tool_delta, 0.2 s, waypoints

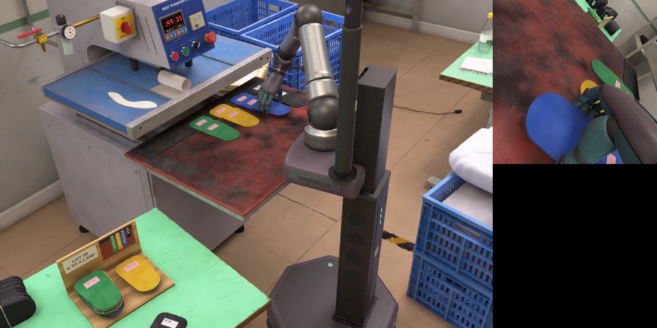R 56 1127 1993, -6 100 2, -58 -2 -81, 89, tips 15 -11 123, 21 93 126, 4 93 126, -13 89 122, -27 89 109. Base. Camera 1296, -3 58 82, 100 5 0

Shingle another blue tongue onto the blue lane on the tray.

R499498511501500500485t500504501i500498500m500498500r500500500l500501500 B500500500
